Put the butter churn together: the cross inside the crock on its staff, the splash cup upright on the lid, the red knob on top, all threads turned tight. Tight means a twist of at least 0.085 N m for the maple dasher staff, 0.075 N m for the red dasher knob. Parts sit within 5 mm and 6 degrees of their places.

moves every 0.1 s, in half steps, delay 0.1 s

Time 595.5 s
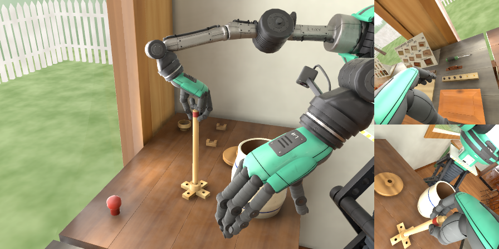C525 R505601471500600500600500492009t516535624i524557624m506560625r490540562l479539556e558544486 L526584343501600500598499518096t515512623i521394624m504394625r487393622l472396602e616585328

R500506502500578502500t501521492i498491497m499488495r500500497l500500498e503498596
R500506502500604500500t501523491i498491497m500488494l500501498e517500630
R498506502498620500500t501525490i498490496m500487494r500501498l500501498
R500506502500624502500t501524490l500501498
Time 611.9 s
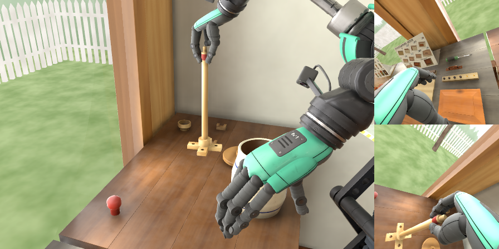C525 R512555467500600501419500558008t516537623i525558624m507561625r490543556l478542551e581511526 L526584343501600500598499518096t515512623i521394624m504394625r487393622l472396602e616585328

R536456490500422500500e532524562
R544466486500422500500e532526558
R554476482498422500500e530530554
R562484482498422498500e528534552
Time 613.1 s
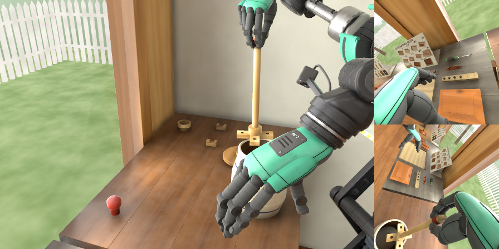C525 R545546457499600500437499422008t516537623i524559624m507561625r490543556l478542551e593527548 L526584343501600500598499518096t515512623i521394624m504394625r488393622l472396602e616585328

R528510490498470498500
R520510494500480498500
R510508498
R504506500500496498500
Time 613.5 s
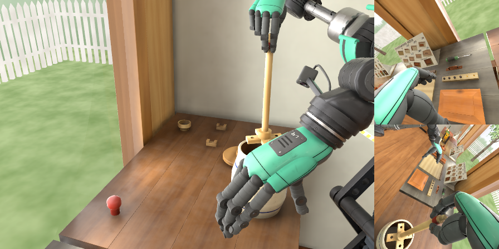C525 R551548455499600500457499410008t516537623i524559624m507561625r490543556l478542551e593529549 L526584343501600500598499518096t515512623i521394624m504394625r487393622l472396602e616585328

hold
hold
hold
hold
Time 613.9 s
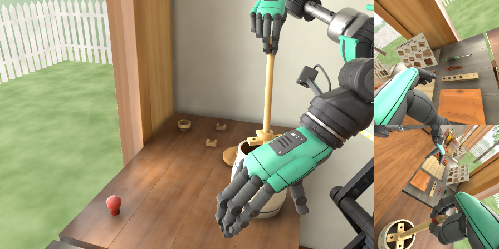C525 R551549455500600500458499409008t516537623i524559624m507561625r490543556l478542551e593530549 L526584343501600500598499518096t515512623i521394624m504394625r487393622l472396602e616585328

Rm498481489
R500500498
R498500498
R496502496
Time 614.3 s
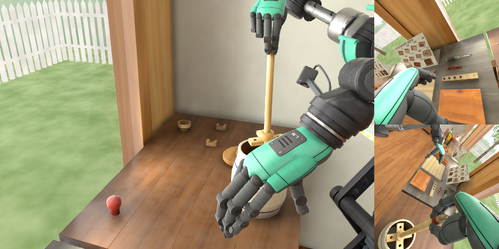C525 R551549455500600500458500409009t516536623i524558624m510562624r490543556l478542551e593530549 L526584343501600500598499518096t515512623i521394624m504394625r488393622l472396602e616585328

R494504494t503527488i498492497
R494510494
R496514494
R496518494
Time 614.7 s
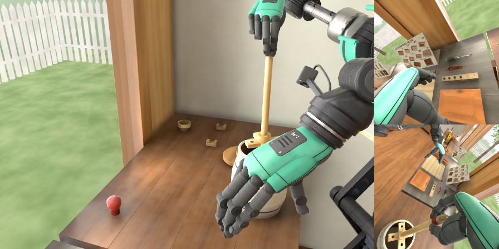C525 R550550454500600500458500409009t515536623i524557624m510561624r490543556l478542551e592530549 L526584343501600500598499518096t515512623i521394624m504394625r487393622l472396602e616585328

R496520494
R496524496t504527487i498493497m495480489
R498524498e504502504
R500520500
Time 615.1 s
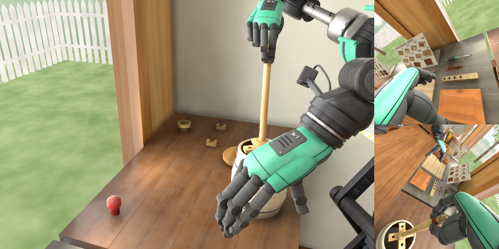C525 R549555453500600500458500409009t516536623i524558624m509561624r490543556l478542551e592531549 L526584343501600500598499518096t515512623i521394624m504394625r487393622l472396602e616585328

R502516500
R502512500
R500508500t504527487i498492497m496479488
hold
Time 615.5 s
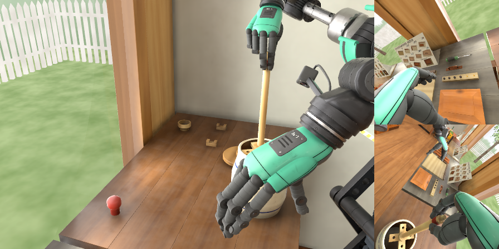C525 R549558453500600500458500409009t516536623i524558624m509561624r490543556l478542551e592531549 L526584343501600500598499518096t515512623i521394624m504394625r487393622l472396602e616585328

hold
hold
Rt501528487i498489496m498481489
hold
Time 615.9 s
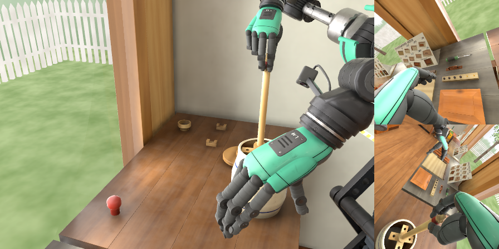C525 R549559453500600500458500409008t520537622i524560624m507560624r490543556l478542551e592531549 L526584343501600500598499518096t515512623i521394624m504394625r487393622l472396602e616585328

R500498502
Rt498527487i497489496
Rt497527488i497490497
hold
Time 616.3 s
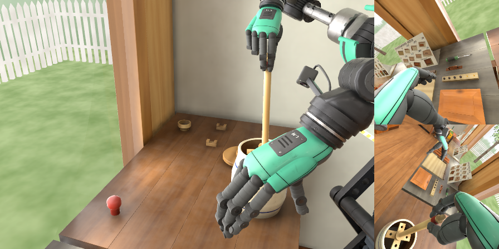C525 R549559453500600500458500409009t521536623i525559624m509560624r490543556l478542551e592532549 L526584343501600500598499518096t515512623i521394624m504394625r487393622l472396602e616585328

Rt497526489
Rt496525489i497491496m496482489
Ri498491497
Rt497524489i498493497
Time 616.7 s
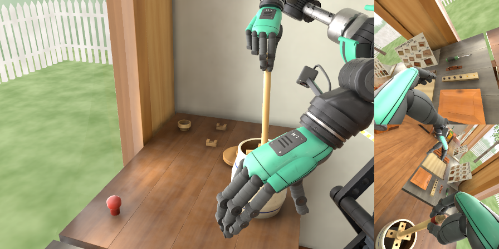C525 R549559453500600500458500409009t520535623i524559624m509560624r490543556l478542551e592532549 L526584343501600500598499518096t515512623i521394624m504394625r487393622l472396602e616585328

hold
hold
Rt498525489
Rt498527488i498492498m496481489
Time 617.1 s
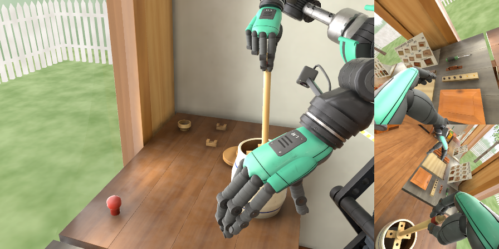C525 R549559453500600500458500409009t519535623i524559624m509560624r490543556l478542551e592532549 L526584343501600500598499518096t515512623i521394624m504394625r487393622l472396602e616585328

R502502500
R500510500t499528487i498489496m500480489
R500522502t497522490i498489496m505483491
R498532502t495521491
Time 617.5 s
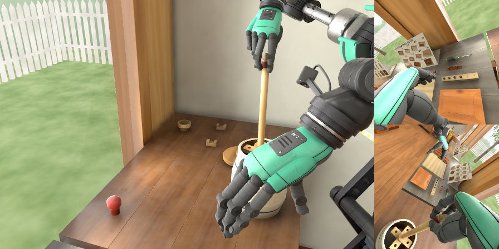C525 R549560453500600500458500409002t520541622i524558625m500558623r490543556l478542551e592532550 L526584343501600500598499518096t515512623i521394624m504394625r487393622l472396602e616585328

R498544504t493520491i497489496
R498556504t492518491i496492497m499480489
R498568504t491514493i496495498m498481490
R498576504t493511495i497499499m498482491
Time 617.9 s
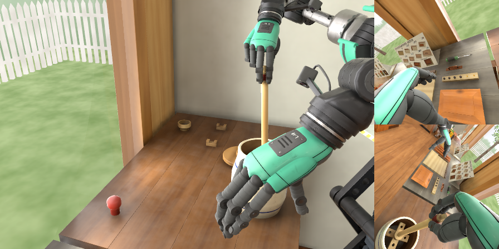C525 R548568454500600500458500409005t518539623i526557624m508563625r490543556l478542551e593535551 L526584343501600500598499518096t515512623i521394624m504394625r487393622l472396602e616585328

R498578504t496512495i498501500e506518508
R498576504t498515494i499499500m501481490
R498564504t499522491i499495498m499479488
R498556504t500524490i499493498
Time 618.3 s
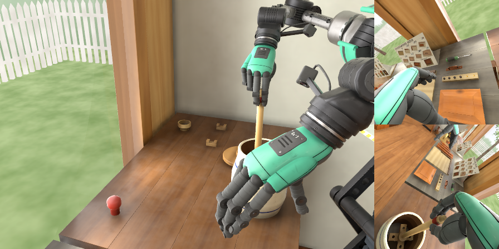C525 R548584454500600500458500409009t514535623i524558624m507561625r490543556l478542551e594539552 L526583343501600500598499518096t515512623i521394624m504394625r487393622l472396602e616585328

R500542502i499494498m500481490
R500530500t500523490m504481490
R500520500t498521490m504480489
R500512500t497520491i498497499m500480489
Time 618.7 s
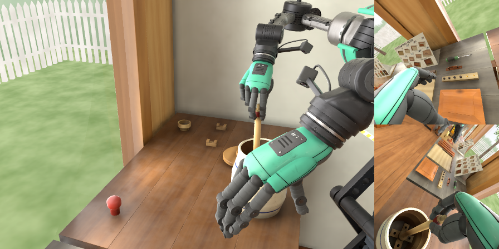C525 R547594455500600500458500409005t516538623i524555624m505562625r490543556l478542551e594542553 L526584343501600500598499518096t515512623i521394624m504394625r487393622l472396602e616585328

Rt497518493i498499500m500480490
R502500500t497516493m502481490
Rt497515494m499481490
Rt499517494i499498499m494483491
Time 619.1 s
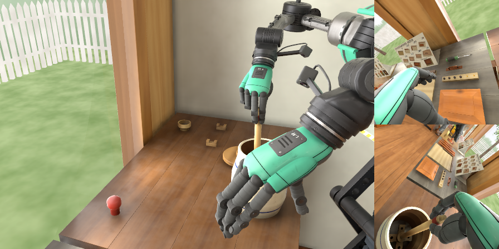C525 R547595455500600500458500409010t514535624i524558625m511561625r490543556l478542551e593543553 L526584343501600500598499518096t515512623i521394624m504394625r487393622l472396602e616585328

Rt502517495i500500499m495485493
Rt504517494
Rt504520493i500498500m499483492
Rt503522491i499496499m498482490
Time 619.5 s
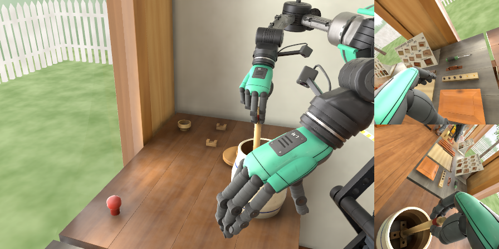C525 R547595455500600500458500409010t514534624i524558624m507561625r490543556l478542551e593543553 L526584343501600500598499518096t515512623i521394624m504394625r487393622l472396602e616585328

Rt502524490i499494498m498481490
Rt500523491i499495498m500482490
Rt499521491i499494498
Rt496519492i498493498m505482490
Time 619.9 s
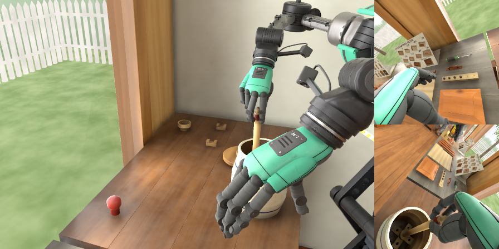C525 R547595455500600500458500409003t518540623i524557624m500558624r490543556l478542551e593543553 L526584343501600500598499518096t515512623i521394624m504394625r488393622l472396602e616585328

Rt495518492i498493498
Rt494517492i498494498m502482490
Rt494515494i499497499m500482490
Rt495512495i499500500m502484491
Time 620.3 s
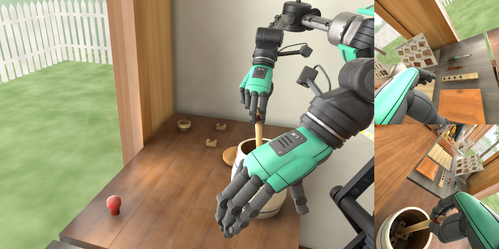C525 R547595455500600500458500409005t517538623i524556624m503561625r490543556l478542551e593543553 L526584343501600500598499518096t515512623i521394624m504394625r487393622l472396602e616585328

hold
Rt495512496m502485493
Rt495513495m502484492
hold
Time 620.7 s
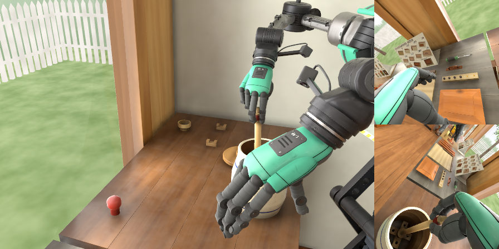C525 R547595455500600500458500409006t515537623i524556624m504561625r490543556l478542551e593543553 L526584343501600500598499518096t515512623i521394624m504394625r487393622l472396602e616585328

Rm500485492
hold
Rt499515495
Rt500516494
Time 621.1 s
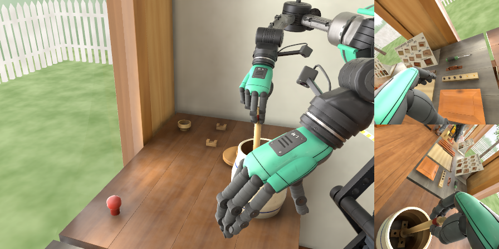C525 R547595455500600500458500409009t513535624i523557625m506561625r490543556l478542551e593543553 L526584343501600500598499518096t515512623i521394624m504394625r488393622l472396602e616585328

hold
hold
R500500500t500518493m500484492
R502502500t501519493i499498499
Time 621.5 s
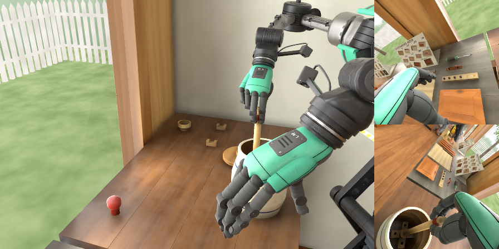C525 R547595455500600500458500409009t513535624i523557625m506561625r490543556l478542551e593543553 L526584343501600500598499518096t515512623i521394624m504394625r487393622l472396602e616585328

R504502500
R506504502
R506506502i500497499
R506508502
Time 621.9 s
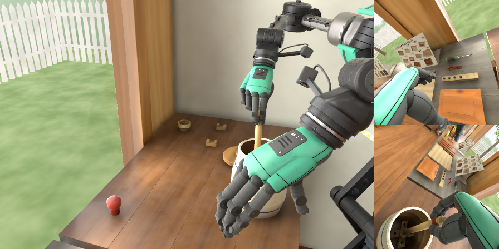C525 R548596455500600500458500409010t514535624i523558625m508561625r490543556l478542551e594543553 L526584343501600500598499518096t515512623i521394624m504394625r487393622l472396602e616585328

R504508500t501520492m497483491
R502508500
R502506500
R500504500t501520492i499496499m500483491
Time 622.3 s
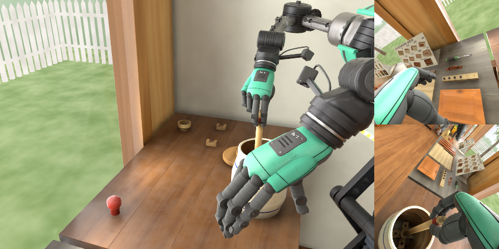C525 R549598455500600500458500409008t515536623i524557625m504560624r490543556l478542551e594544553 L526584343501600500598499518096t515512623i521394624m504394625r488393622l472396602e616585328

Rt500521491i499495498m501482490
Rt500522491i498494498
hold
Ri498495498m498482491
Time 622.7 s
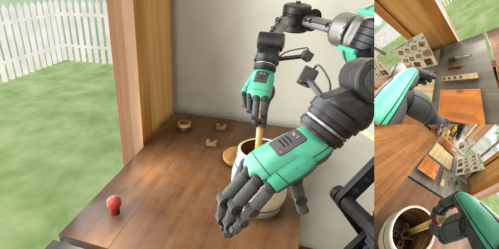C525 R549598455500600500458500409008t517536623i524557625m507560624r490543556l478542551e594544553 L526584343501600500598499518096t515512623i521394624m504394625r487393622l472396602e616585328

Rt498521491m497483491
R500498500t498520492i499496498m498483491
R500496500
R500492500t499521491i499495498m502482490
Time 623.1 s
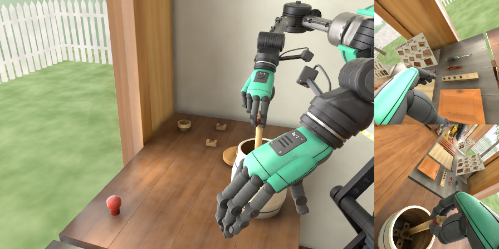C525 R549598455500600500458500409007t516536623i523558624m503560624r490543556l478542551e594544553 L526584343501600500598499518096t515512623i521394624m504394625r487393622l472396602e616585328

R502490500t499522491i499494498
R504490500
R506494498
R508498496i499496499m495482491
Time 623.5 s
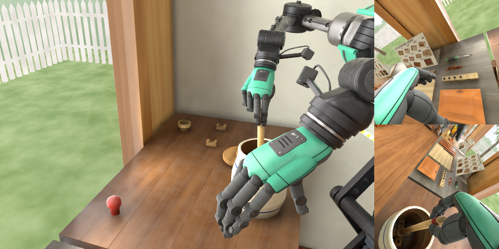C525 R549597455500600500458500409009t514534624i524557624m510560624r490543556l478542551e594544553 L526584343501600500598499518096t515512623i521394624m504394625r487393622l472396602e616585328

R510500496t501523491i499497499m495483491
R510502498
R508504498t501519492
R506506498t499518493m503483491
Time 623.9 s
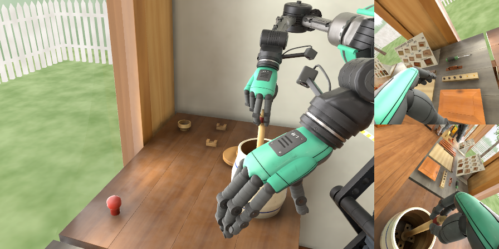C525 R551597454500600500458500409007t516537623i524557624m502560624r490543556l478542551e595544554 L526584343501600500598499518096t515512623i521394624m504394625r488393622l472396602e616585328

R504506498t499518493i499495499
R502506500t498519492m501482490
Rt497520492i498496499m498483491
Rt497518493i499497499m498484491
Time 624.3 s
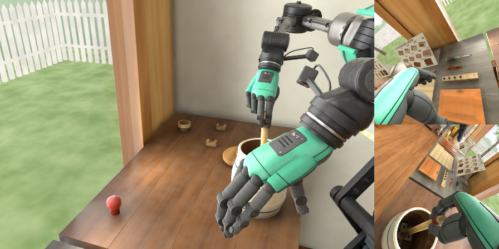C525 R552598454500600500458500409008t516536624i524557625m506560625r490543556l478542551e595544554 L526584343501600500598499518096t515512623i521394624m504394625r487393622l472396602e616585328

Rt498517494i499498499m500484492
R498504500t498516494
hold
Rm499485492
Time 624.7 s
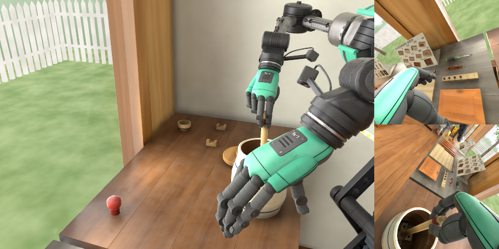C525 R552598454500600500458500409008t516536624i524558625m507560625r490543556l478542551e595544554 L526584343501600500598499518096t515512623i521394624m504394625r487393622l472396602e616585328

Rt497518493m498484492
R500502502
R500498502t498520493i499496499m499483491
R498494500t499520492m500482490
